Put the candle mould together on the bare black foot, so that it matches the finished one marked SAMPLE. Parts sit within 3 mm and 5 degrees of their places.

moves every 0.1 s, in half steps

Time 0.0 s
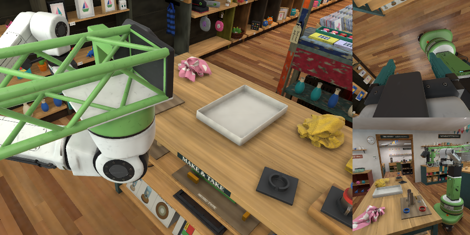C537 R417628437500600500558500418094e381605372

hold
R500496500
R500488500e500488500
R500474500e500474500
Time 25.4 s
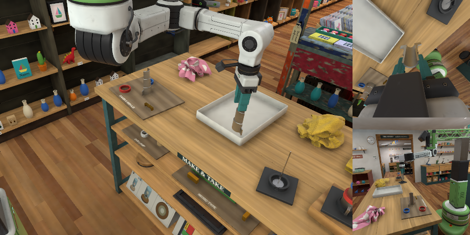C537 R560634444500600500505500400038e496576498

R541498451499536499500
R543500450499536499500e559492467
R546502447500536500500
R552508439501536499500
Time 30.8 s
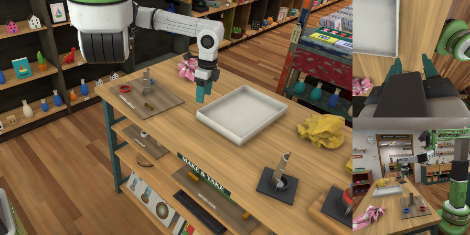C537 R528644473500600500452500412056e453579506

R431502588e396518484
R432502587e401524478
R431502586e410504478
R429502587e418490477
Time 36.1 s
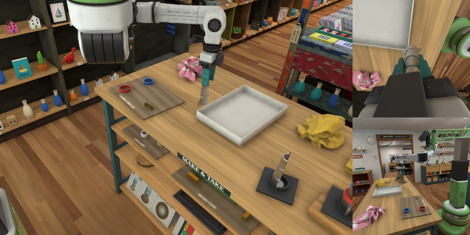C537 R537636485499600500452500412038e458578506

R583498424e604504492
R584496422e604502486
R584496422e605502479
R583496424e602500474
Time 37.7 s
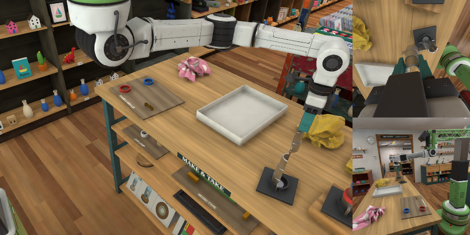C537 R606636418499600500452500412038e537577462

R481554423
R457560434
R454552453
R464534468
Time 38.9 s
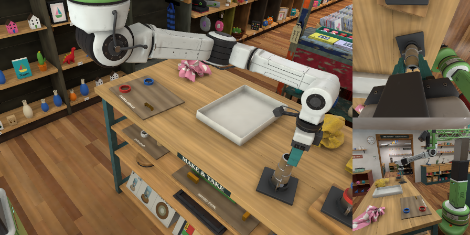C537 R596654403500600500453500412038e536589459

R497524500e499508499
R500518500e499508499
R500514500e497510497
R500512500
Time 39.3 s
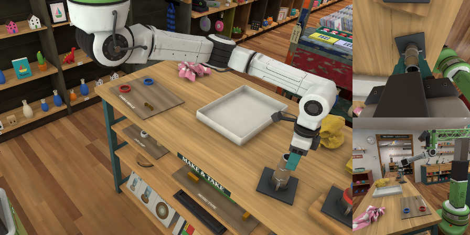C537 R596659403500600500453500412038e536591458

R500506500
hold
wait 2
R499500499500500500518
hold
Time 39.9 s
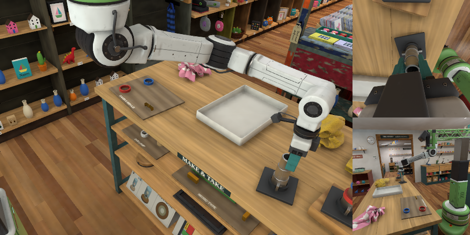C537 R596660403500600500453500412038e536592458

hold
R500498500
hold
hold
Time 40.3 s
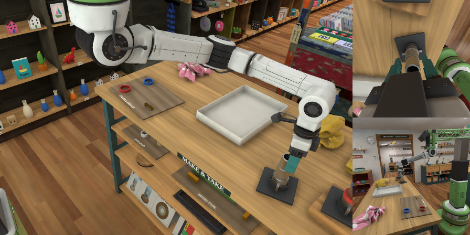C537 R596660403500600500453500412056e536592458

hold
hold
R496488502
R490468505
R482442511
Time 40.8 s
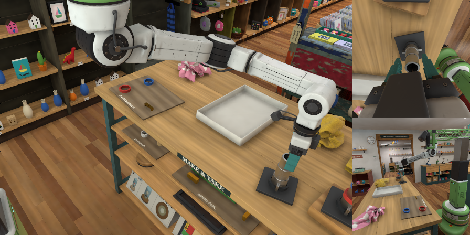C537 R596658403500600500453500412056e536590459

R474418517500498500500
R462412527501490501518e482454546
R449420538502482504500
R442444550503476506500
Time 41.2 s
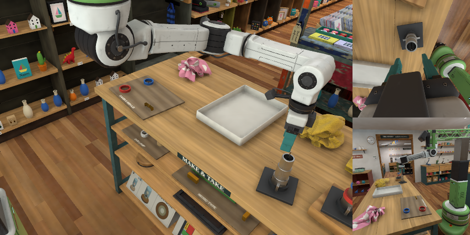C537 R588640409499600501459500409056e532582468

R438478557502468507500
R436500558502464507500e450506555
R438510557500464508500
R438510557500464508500
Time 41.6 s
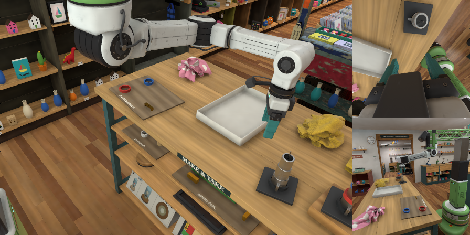C537 R576637419495600501479500402074e521583480

R438512557500462508500
R438512557500462508500e440512543
R439512555500464508500
R439510555499464507500
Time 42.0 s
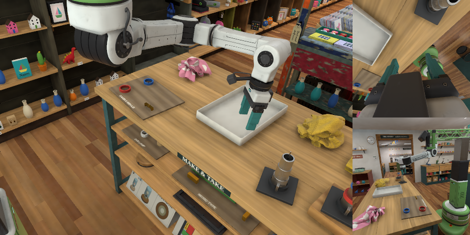C537 R563640432490599499507500400074e507586490

R439510555499464507500
R439510555499464507500
R439510553498464509500e422506532
R439510555498464509500e422480535
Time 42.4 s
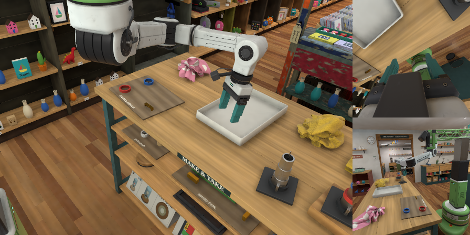C537 R549642443486599494534500406074e490590497

R441510557497464506500e418480531
R439510555496464507500e411500524
R440510554496464507500e413510516
R440510554496464507500e409512512
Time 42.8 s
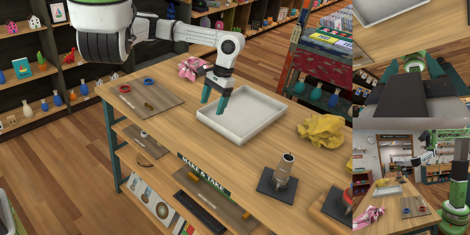C537 R535645457483598487561500421074e472589503

R440510554495462506500e405512506
R440510554496462504500e408510500
R442510552496464504500e409510496
R442510552493464505500e412508490
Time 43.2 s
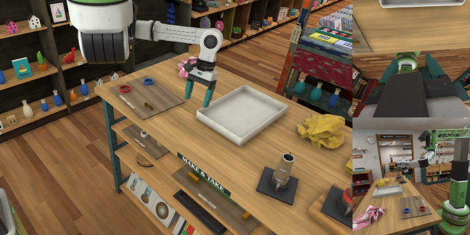C537 R523647467484597480578500438074e452591503

R442510555493464505500
R442510555494464503500
R443512554494464503500
R443510554494464503500
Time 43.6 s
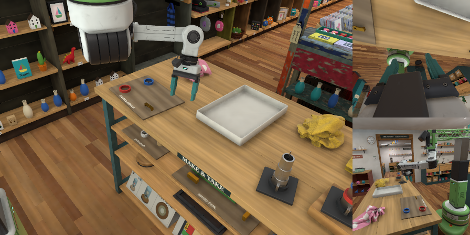C537 R509650480489595470593500464074e433593499

R443510554494464503500
R443510554493464502500e435502473
R445510555493464502500e438500473
R443510557493464502500e445504472
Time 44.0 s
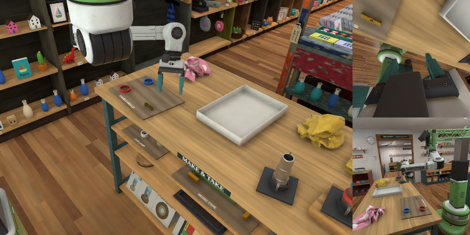C537 R497652492497593463600500491074e419594493

R445510555493464502500e449508470
R445510555494464500500e453506471
R445510555493464499500e458504472
R445510555493464499500
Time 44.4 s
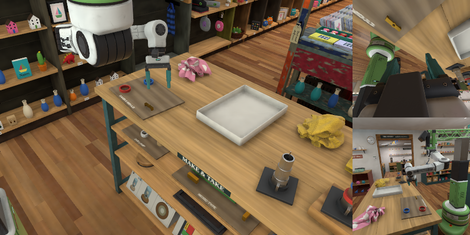C537 R486654502506591459599500515074e409596487

R446510556494464497500
R446510556494464497500
R443510557494462497500
R445510558494462497500
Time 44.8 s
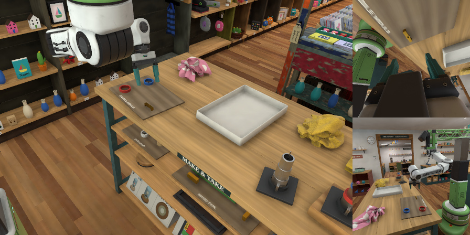C537 R474656514519589458591500541074e403598482

R445510558494464497500e485502487
R445510558494464497500e490500491
R445510558496464496500e491502492
R448510558496464496500
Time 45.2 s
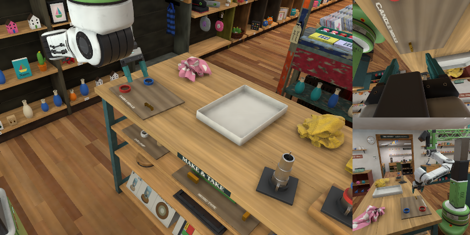C537 R461659528534586462574500567074e401599479

R446510559496464496500
R446510559498464496500
R446510559498464496500
R453522552497468494500
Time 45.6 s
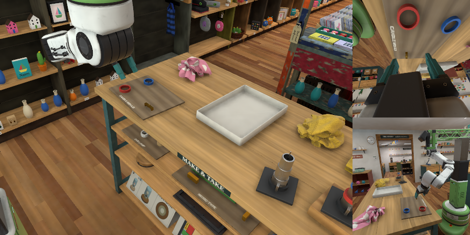C537 R449661541547583470553500584074e402600479

R464542540498476496500
R477556525500484497500
R489554512500492500500
R497540503
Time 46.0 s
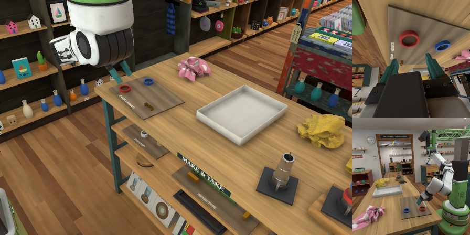C537 R443671547553581475542500591074e407605481

hold
hold
R500500500
hold
hold
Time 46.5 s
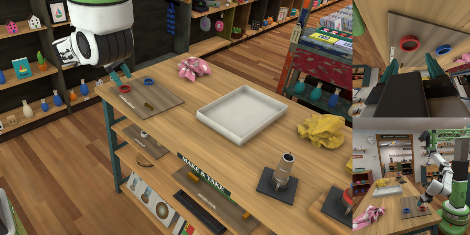C537 R443673548552582476542500591074e408606482

hold
R500510500
R501524501
R503536500
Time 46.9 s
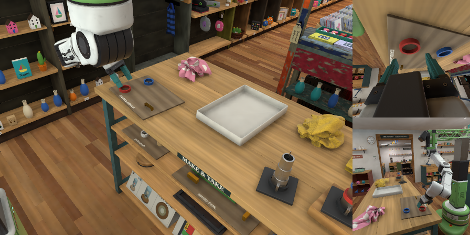C537 R443676548552582476542500591074e410607482

R501542501
R501538501
R500528500
R500514500
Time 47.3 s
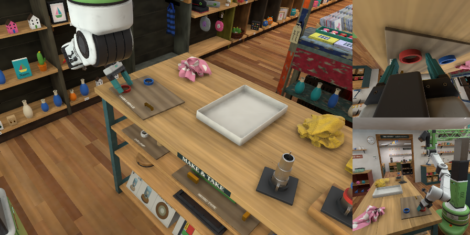C537 R444684548552582476542500591074e415609484

hold
hold
R499498499500500500476
R499500499
hold
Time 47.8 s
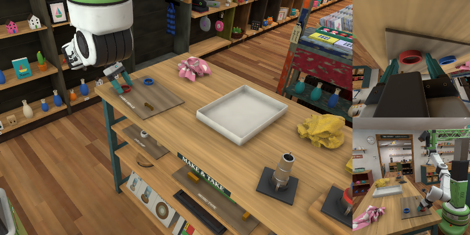C537 R444684548552582476542500591074e415610484

hold
hold
R500500500
hold
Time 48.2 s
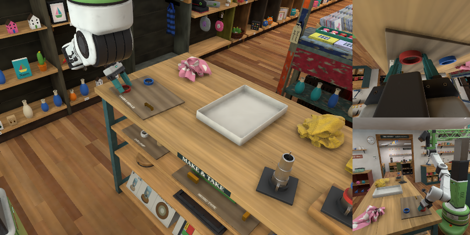C537 R444684548552582476542500591057e415610484

hold
R500500500500500500492
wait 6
R501478499
R504452496
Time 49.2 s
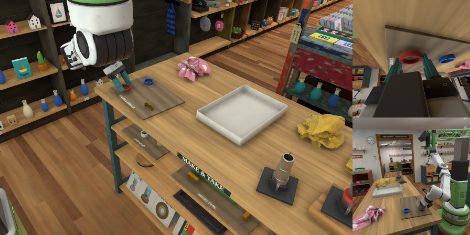C537 R444683548552582476542500591057e414609483

R519428482500502500500e445478474
R537420466500506500500
R555432445500510500500
R567448432500510497500
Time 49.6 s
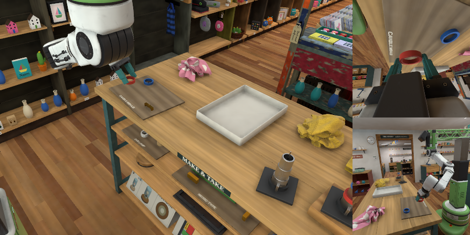C537 R451668541550583474545500589057e403606477

R577466424500512497500e473510467
R578476422499512499500e483510477
R580482421499512499500e492514482
R581484420499512499500e499518486
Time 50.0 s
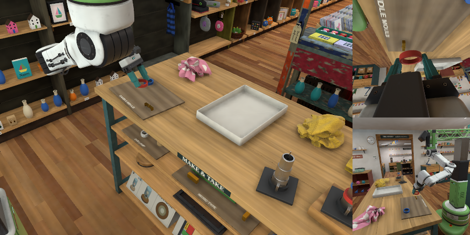C537 R467662525548582470553500585057e398608471

R582484421499512499500e504516493
R581484422499512499500e508514500
R580484421499514499500
R580482421500514500500
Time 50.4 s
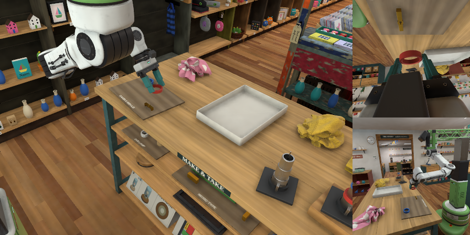C537 R485659508546582466560500580057e400612470

R580484421500512500500
R578482422499512499500e528508517
R580482424499512499500e532506524
R578484422500512500500e540508528
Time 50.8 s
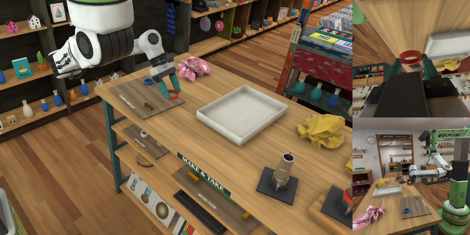C537 R504655489542582461568500573057e406614474

R580484421500512500500e547512529
R578482422499512499500e554510533
R578484422499512499500e561508534
R578484422500512500500e568506535
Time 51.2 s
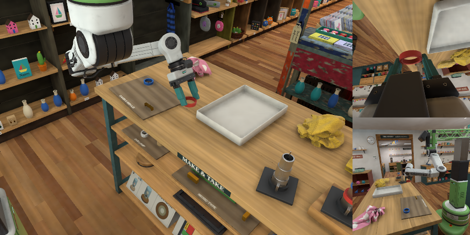C537 R521651472538582457575500567057e417616481

R578482422500512500500e577506534
R578482422500512500500e582506534
R580484424501510499500e588504531
R578484422500510497500e595500526
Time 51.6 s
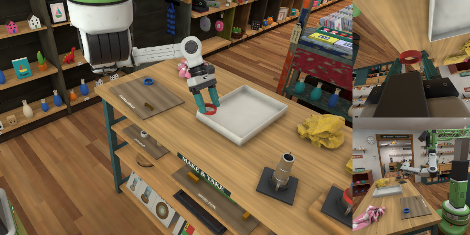C537 R536648458534582455579500561057e435616489

R578482422499512499500
R578482422500512500500
R578484422500512500500
R578484422500512497500e609488505
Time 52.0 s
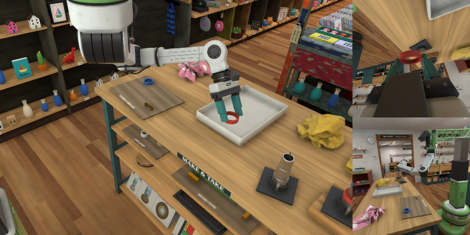C537 R555644439529582451585501552057e459616492

R580482424500512497500
R577482424500510500500
R577484424500510500500
R578484425500512497500e608478476
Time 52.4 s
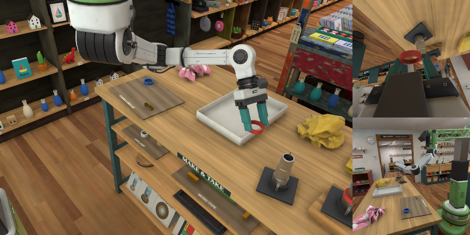C537 R572641423525582449590501545057e483612490

R580484424500512497500e609472469
R578482425500512500500e604472462
R574486427500510500500e595478454
R568494434500508497500e580482454
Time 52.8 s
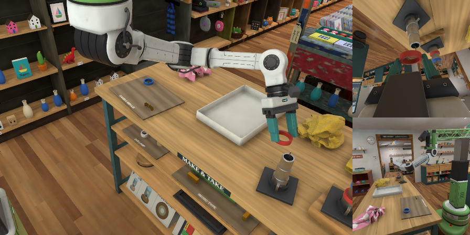C537 R587638408520582447593501537057e506606482

R546510458500506497500
R523524480
R508520497
hold
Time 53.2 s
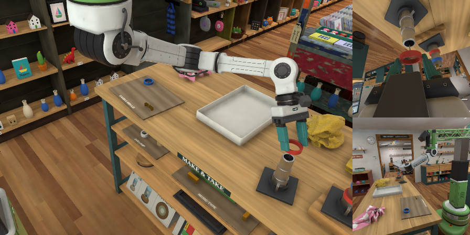C537 R594641402520582446594500535057e513607477

hold
hold
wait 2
R500518500
R500540500
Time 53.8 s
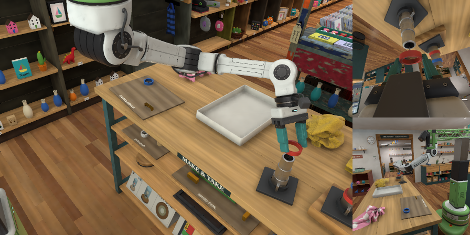C537 R594644402520582446594500535057e513607477

R499556499
R499562499
R500562500e491524489
R500554500
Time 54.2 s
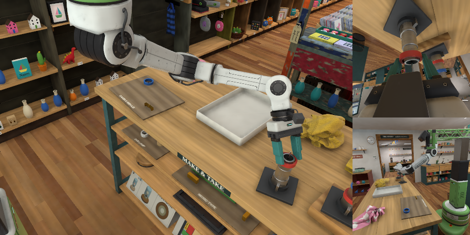C537 R594657402520582446594500535057e510614474

R500538500
R499526499
R500526500
R500534500
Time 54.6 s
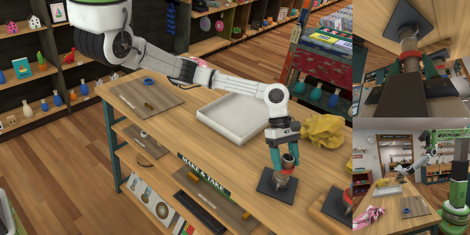C537 R594664402520582446594500535057e509617472

R500542500
R500540500
R499530499
R500518500
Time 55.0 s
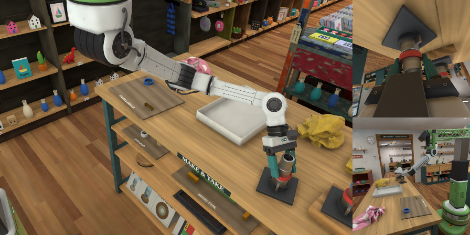C537 R594672402520582446594500535057e508621470

R500508500
hold
hold
R500498500500500500514
R500498500500500500513
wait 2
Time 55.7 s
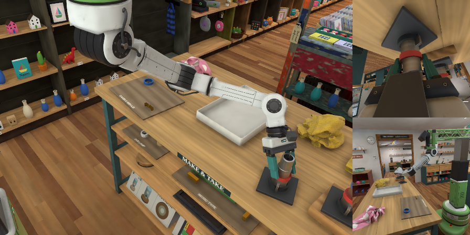C537 R594672402520582446594500535057e508621469

hold
hold
R497496503
R494484513e497488516
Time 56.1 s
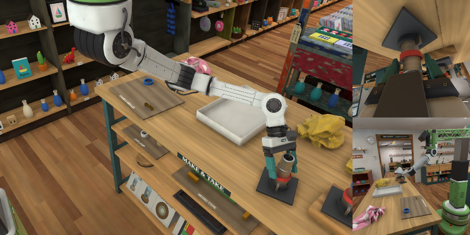C537 R594672402520582446594500535070e507621470

R489468527
R478452551501502501500
R465442568501504501500
R454446580504506501500e454474553
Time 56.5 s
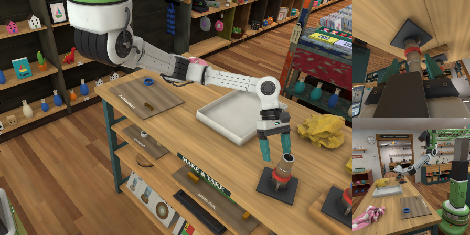C537 R588661415519583447594500533070e502617477

R446458583506508503500e450474552
R441470586507510504500e447476547
R436480588507512504500e441480541
R434488588509514502500e440482537
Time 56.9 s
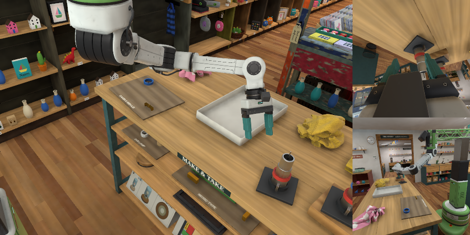C537 R575656433514586450596500526070e490612488

R434494588509514502500e439482534
R431498588510514504500e438480533
R431500588510512504500e436480529
R429500587510512504500e437480524
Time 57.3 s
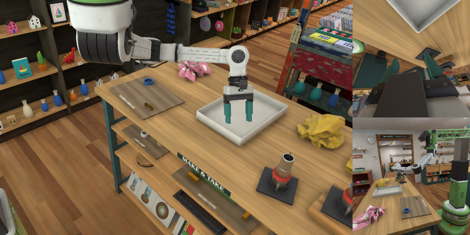C537 R562655449509589455598499518070e477609494

R431500588510514504500e437478522
R431502588511514502500e439476520
R431502588511514502500
R432500587510514501500
